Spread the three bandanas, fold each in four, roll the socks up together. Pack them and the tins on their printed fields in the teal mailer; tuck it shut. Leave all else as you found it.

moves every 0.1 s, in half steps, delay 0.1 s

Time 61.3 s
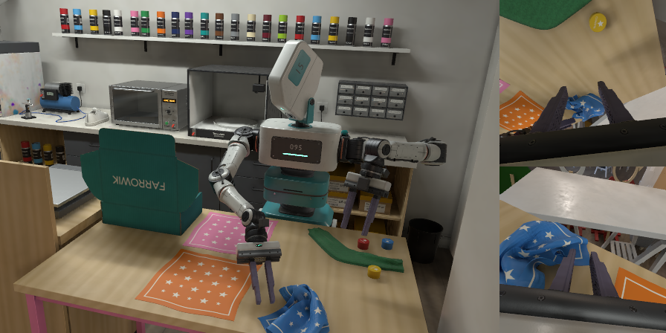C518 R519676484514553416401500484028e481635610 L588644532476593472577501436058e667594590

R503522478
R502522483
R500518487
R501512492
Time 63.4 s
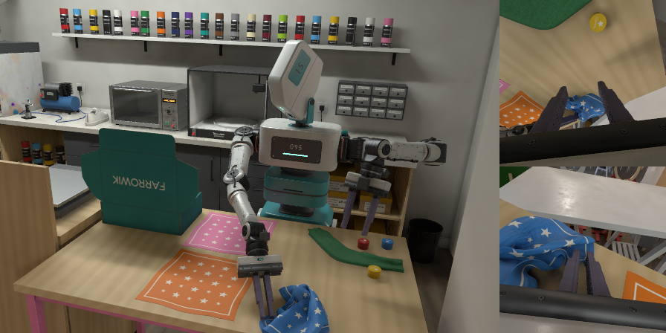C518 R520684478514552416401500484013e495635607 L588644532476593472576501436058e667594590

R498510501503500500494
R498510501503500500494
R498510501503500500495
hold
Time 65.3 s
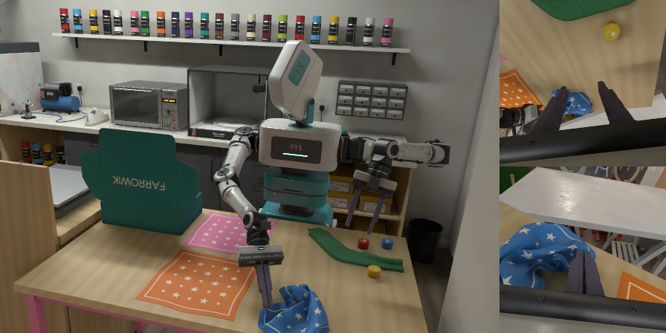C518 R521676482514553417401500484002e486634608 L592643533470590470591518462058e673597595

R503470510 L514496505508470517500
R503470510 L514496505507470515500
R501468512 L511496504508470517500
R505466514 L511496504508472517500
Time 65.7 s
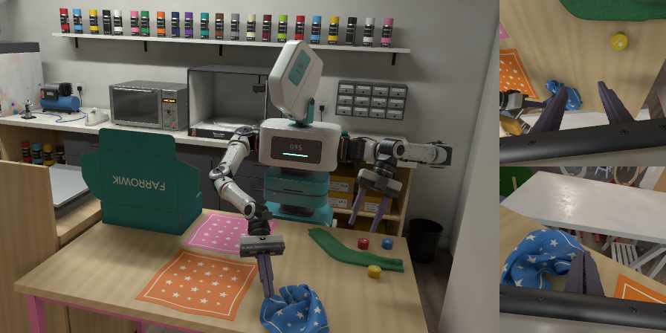C518 R521669484514553417401500484002e481632609 L595642534466588467594531486058e677599599

R507466515498500501500 L511498504509472518500
R508462517 L511498504510472520500
R511458517497500500500 L508498504512474519500
R513456517496498498500 L506498505512476519500
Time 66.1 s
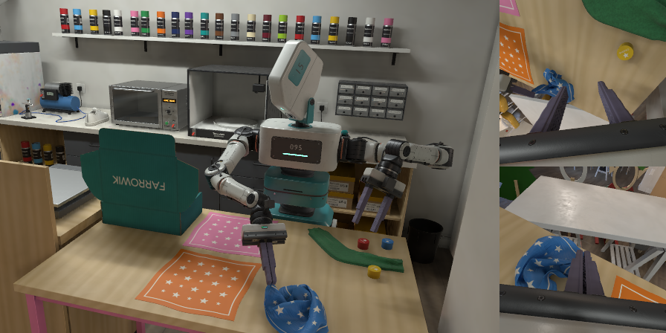C518 R523661488514552416401500484002e477630610 L597641535461585465589545509058e681602603

R515456519 L506498505511476521500
R513456520497500500500 L506498505511476521500
R516454521494500499500 L506496505511476521500
R516454521494498499500 L507496502511476521500
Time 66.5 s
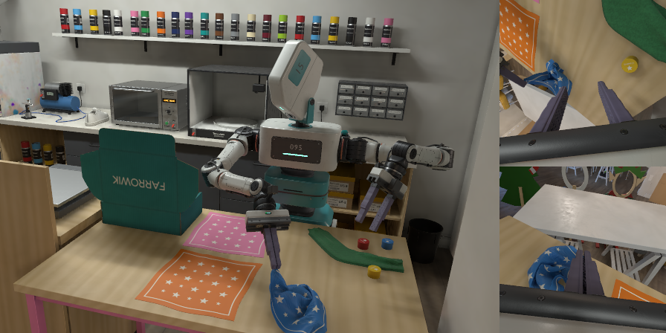C518 R526651492515550415401500483002e473628611 L598641536454582465577556529058e684604607

R514454522 L507498502513476523500
R514454522497500500500 L506498505514476522500
R516454521496500498500 L506496505511476521500
R515454519496498498500 L505498504511476521500
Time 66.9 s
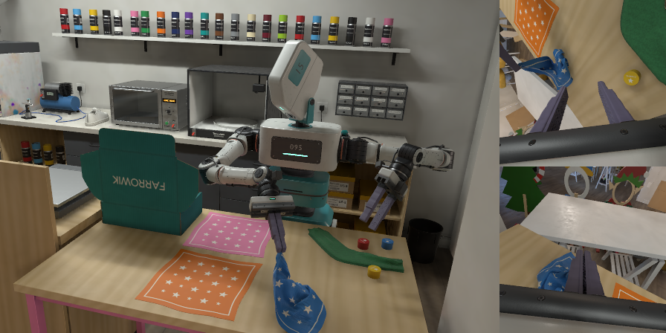C518 R530640497516547413402500482002e471626611 L600640537447577463560564548058e687606612

R513454520494498499500 L507498502511476521500
R514454522e491482502 L507498502511476521500
R516454521496500501500e494476499 L508496504514476522500
R516454521494498499500 L508498504514476522500
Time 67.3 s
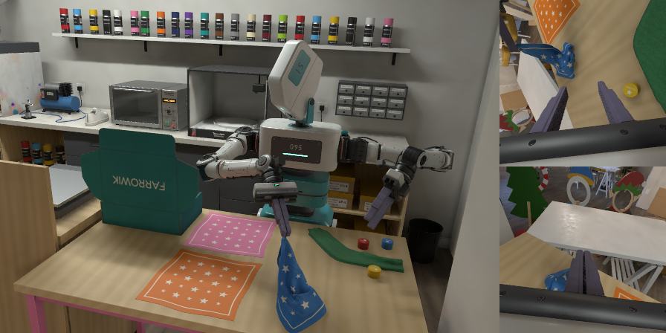C518 R533630502517544412402500481002e469623611 L601640538442571460538567563058e689609618

R515456519496498498500 L507498502513478520500
R515454519496498498500 L505498504514480522500
R516450518494498499500 L505500506515482523500
R516450518494500499500 L505500506518484524500
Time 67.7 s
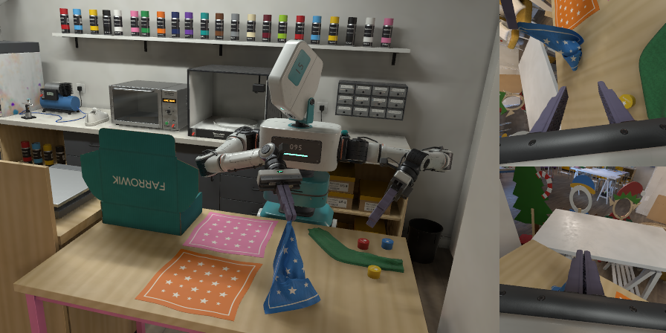C518 R536620506519540410402500480002e468619611 L603639538438566457515564575058e691610623

R517448519493498498500 L504500505519484525500
R516448518493498498500 L505500504519484525500
R515450519493498498500 L504500505519486525500
R517448519492498499500 L504502505521486524500
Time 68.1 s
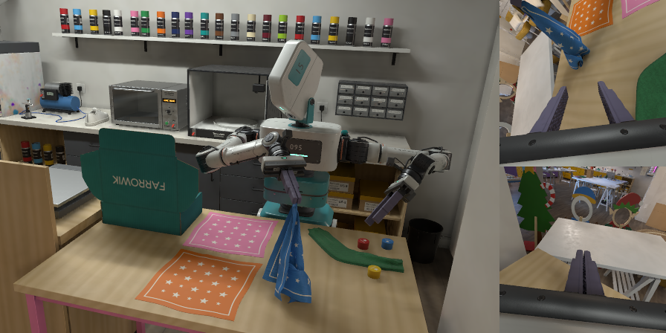C518 R539608510520535409402500479002e469615611 L604639540431559458494553585058e693612628

R516450518493498500500 L504500505521486524500
R516450518494498499500 L505500506518486524500e502512519
R516448521493498498500 L504500505518484524500e503516523
R515450519493500498500 L504500505519484525500
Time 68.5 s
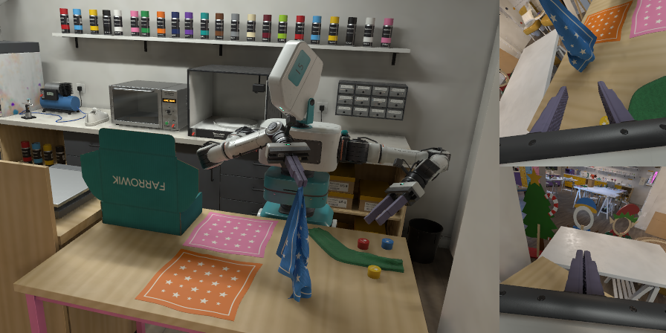C518 R543597515522531407403500477002e470611610 L605639541425552459476536590058e694613632

R515450516493500498500 L504498505518486524500
R516452518494498499500 L505502504518486524500
R516450518494498499500 L505500504518486524500
R513454517493498498500 L504500505517488522500
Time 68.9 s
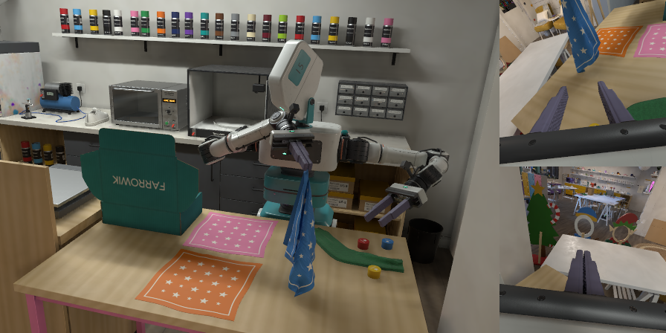C518 R546586519523526406403500476002e471606610 L606639542421544457460517590058e694615636

R511460514493498498500 L504500505515488519500
R509470511 L503500500512490516500
R506478508497500500500 L503500500509494511500
hold
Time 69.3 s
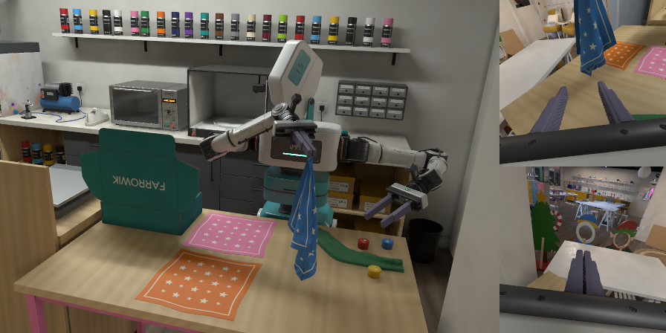C518 R549578522524522405403500475002e473602610 L606639542419537455452501588058e695616640

R503496500
hold
R500500500
hold
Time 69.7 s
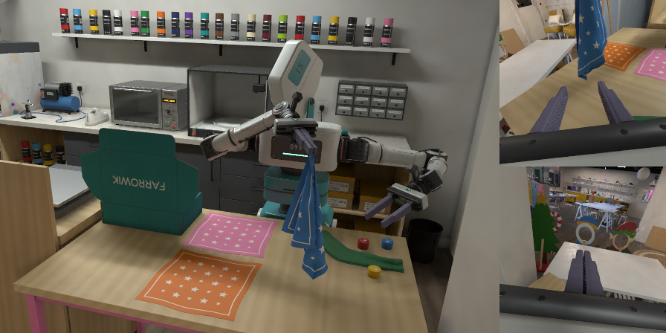C518 R549577522524521405403500476002e473601609 L606639542419537455451500587058e695617640

hold
hold
hold
hold
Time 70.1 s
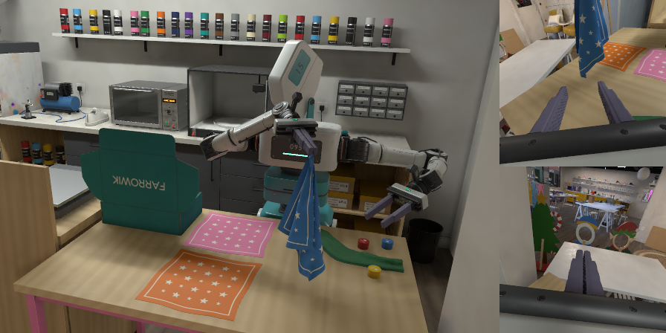C518 R549577522524521405403500475002e473602609 L606639542419537455451501587058e695617640

hold
hold
hold
hold
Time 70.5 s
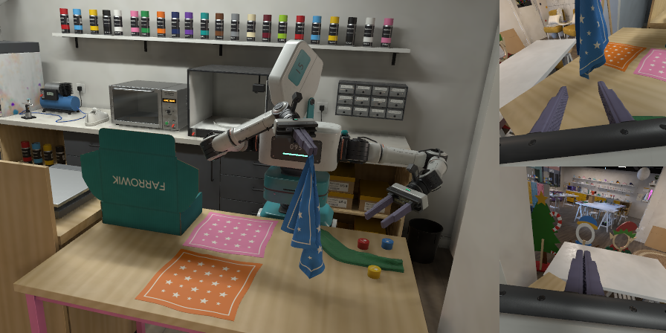C518 R549577522524521405403500475002e473602609 L606639542419537455451501587058e695617640

hold
hold
hold
hold
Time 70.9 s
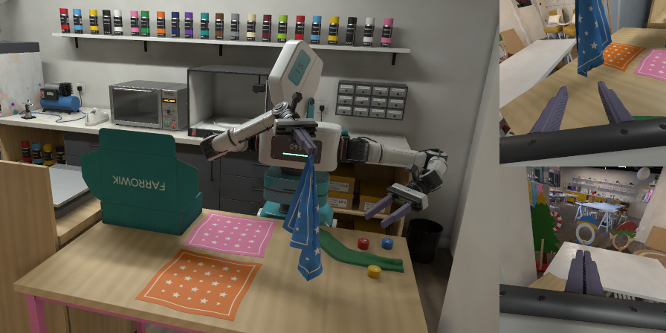C518 R549577522524521405403500475002e473602609 L606639542419537455451501587058e695617640

hold
hold
hold
hold
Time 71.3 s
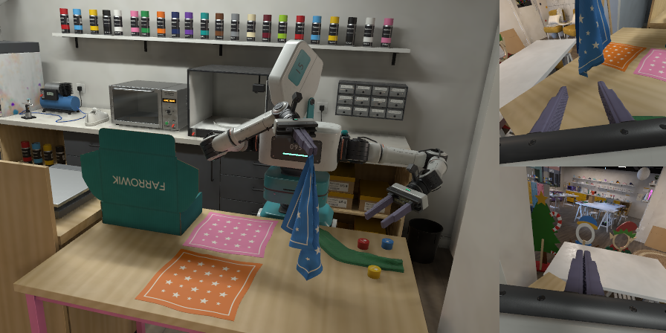C518 R549577522524521405403500475002e473602609 L606639542419537455451501587058e695617640

hold
hold
hold
hold
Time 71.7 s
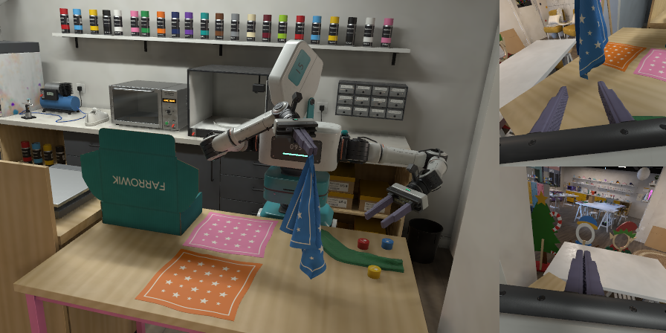C518 R549577522524521405403500475002e473602609 L606639542419537455451501587058e695617640

hold
hold
hold
hold
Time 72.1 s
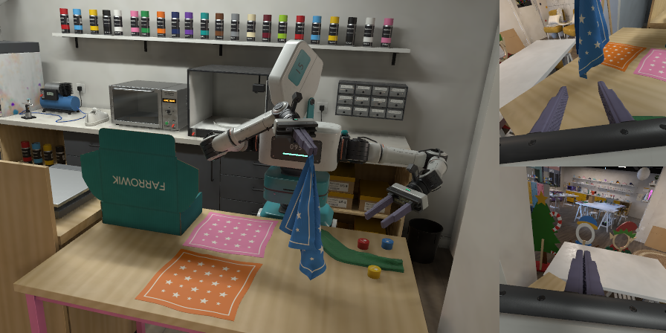C518 R549577522524521405403500475002e473602609 L606639542419537455451501587058e695617640

hold
hold
hold
hold
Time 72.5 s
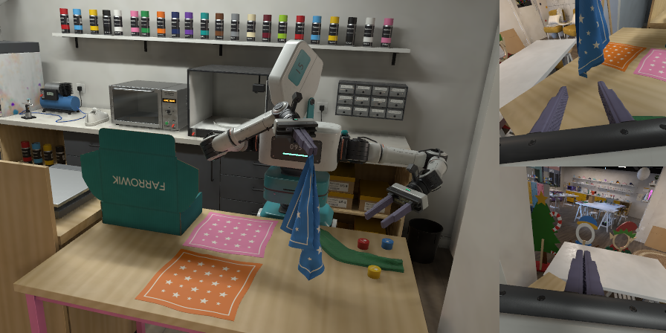C518 R549577522524521405403500475002e473602609 L606639542419537455451501587058e695617640

hold
hold
hold
hold
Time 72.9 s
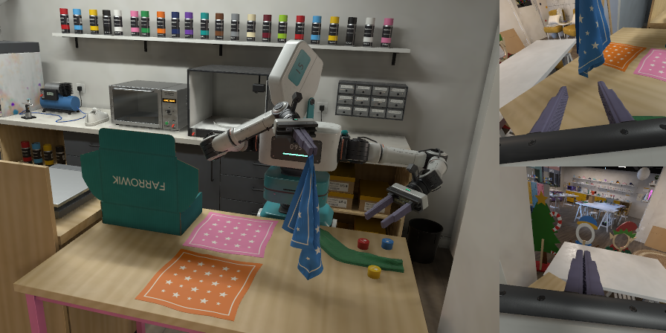C518 R549577522524521405403500475002e473602609 L606639542419537455451501587058e695617640

hold
hold
hold
hold
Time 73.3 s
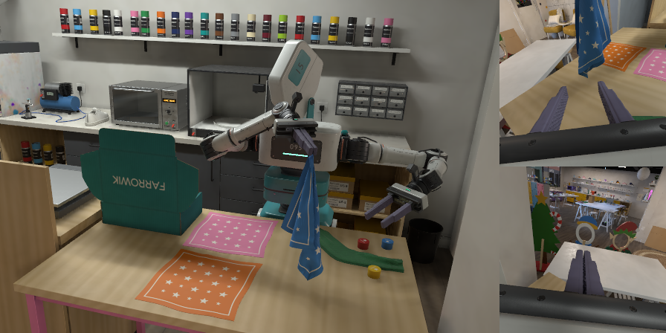C518 R549577522524521405403500475002e473602609 L606639542419537455451501587058e695617640

hold
hold
hold
hold
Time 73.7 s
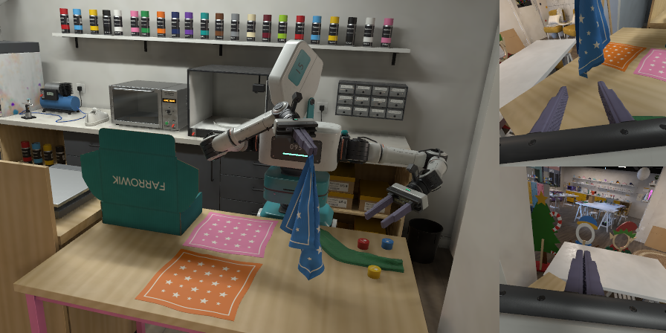C518 R549577522524521405403500475002e473602609 L606639542419537455451501587058e695617640

hold
hold
hold
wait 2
R504502492 L504498499500502497500
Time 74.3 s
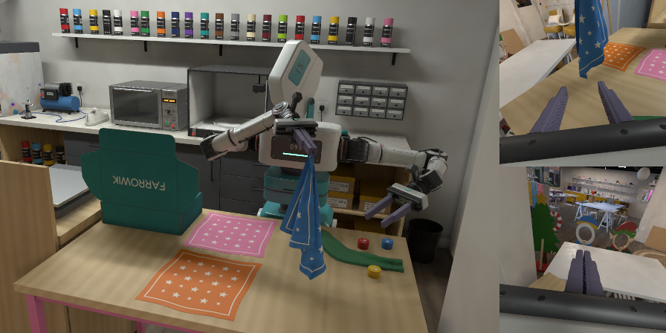C518 R549577522524521405403500475002e473602609 L606639542419537455451501587058e695617640

R509502483 L513496497498502494497
R518502474 L521494494496504491500
R522502466 L526494495493506488500
R527502457 L531492491492508486500
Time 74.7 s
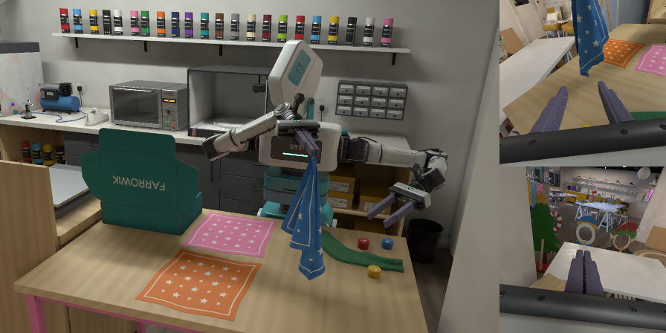C518 R551578518524522405403500476002e476601608 L609638542420540455453504588058e695616640

R529502453 L536492490491508484496
R529502453 L536490490489508483500
R529502453497498500500 L536490490489508483500
R528504454 L536490490489508483500
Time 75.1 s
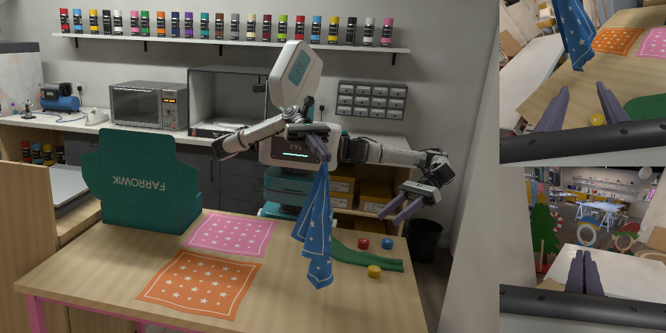C518 R557578508524522405403500475002e485600606 L616636540422546457460516590053e695616639

R526508458 L534492492489508483496
R523516467500500500500 L527492492489510483500
R518526481501500502500 L521494494489510483500
R511536494503500500500 L512496496489510483500
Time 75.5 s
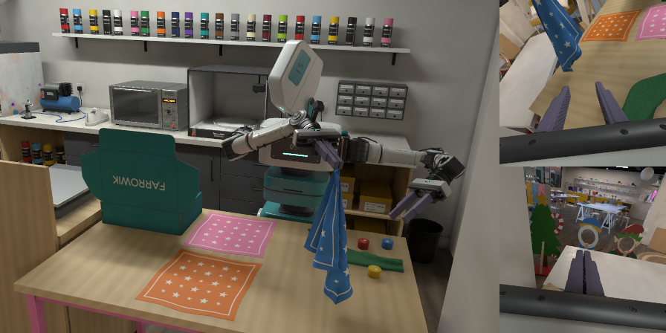C518 R563580499525521405403500475002e494599605 L624634538425552458469528591049e694615636

R506544505506500501500 L506500498489510483500
R503552513 L503500500489512483500
R502556519506500501500 L502500499488512481497
R500556520507500502500 L500500500488512481500
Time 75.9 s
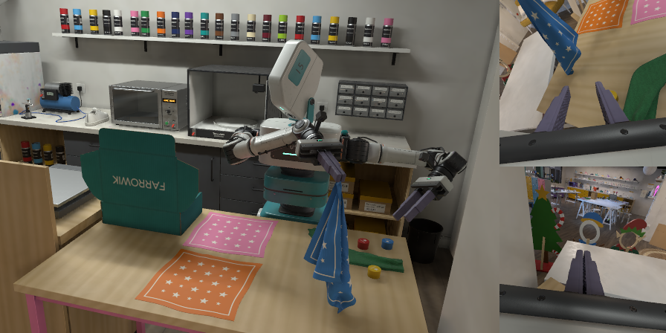C518 R565590500525524406403500475002e493604604 L626634537429558460481539590049e694614634

R502556519507500502500e486520501 L498500501488512481500
R503558520506500501500e481522502 L500500500488512481500
R500556520507500502500 L500500500489512483500e496496491
R501556522507500502500 L498500501489512483500
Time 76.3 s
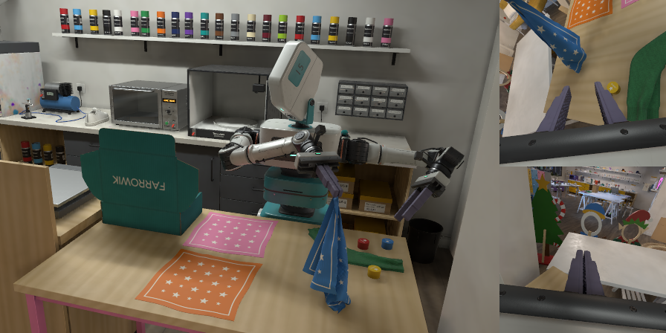C518 R565603504524528407403500475002e490610604 L626634537434564461496549587046e694613632

R503560520507500502500 L499502498488512481500
R499554521506500501500 L498500497488512481500
R495552526507500502500 L496500498489514483500
R492548532507500502500 L491502494489516483497
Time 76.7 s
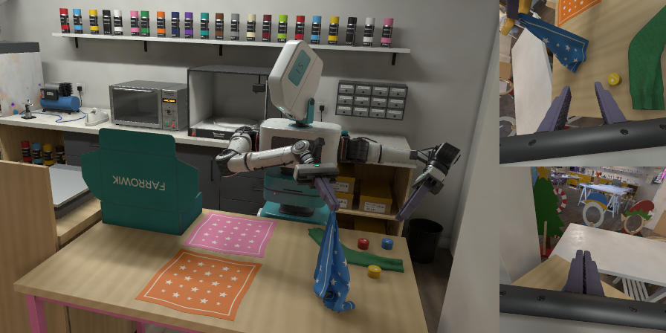C518 R566615509524533409403500475002e487616605 L625634537440570461511556582046e693613629

R488546534510502503500 L487504493489516483500
R485544537510502503500 L483504491489516483500
R483542541510502503500 L480502490489516483500
R482540542510502503500 L480502487489518483500
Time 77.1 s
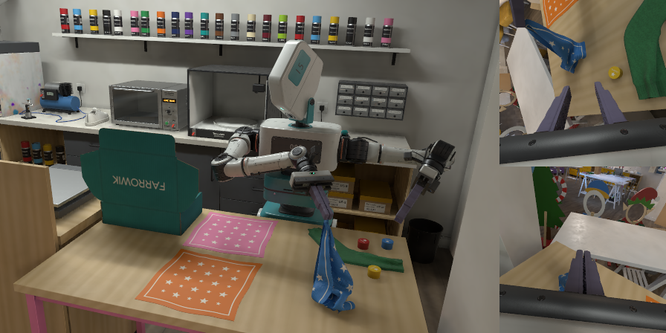C518 R563625516522539411403500476002e483621606 L622635536444574462528560575046e692611624

R482540542511502501500 L480504487491518482500
R484540542511502501500 L481504489491516482500
R482542542510502503500 L480504490489518483497
R482540542510502503500e477508510 L479504489491518484500
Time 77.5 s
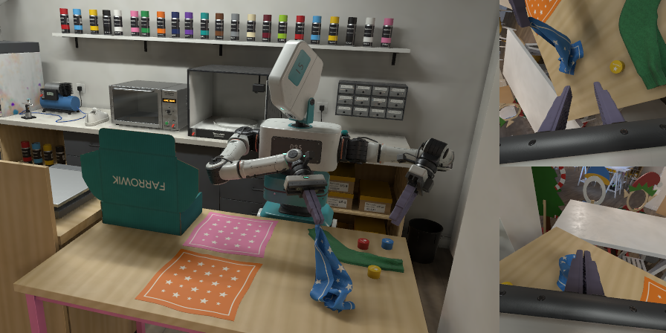C518 R559634526521546413403500477002e478625608 L618635533450579463546560566043e689608618

R482538542510502503500 L479506489491518484500
R483534543512502503500 L476508491491520482500
R483530543512502503500 L474508492491520482500
R479524541510502503500 L471508492492520483500
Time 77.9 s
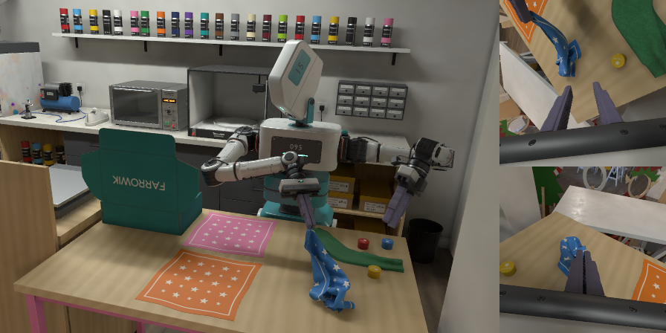C518 R555642535518552417402500478002e473627611 L613637531455582465563557553040e686605612

R479520541510502503500 L468510492492522483497
R479518541511502501500 L465512494492522483500
R479518541511502501500 L465512494491522482500e477480470
R478516544511502501500 L464512492491524482500
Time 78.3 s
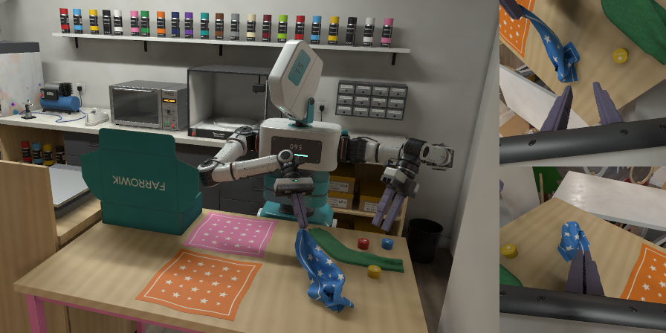C518 R551647545517559421402500480002e469629613 L606639529460586467577551538037e682603605

R478516544511504504500 L464510492492524483500
R480516543511504504500 L465512494494524482500
R479516541511502501500 L467512493492522483500
R479514539511502501500 L468512494492520483497
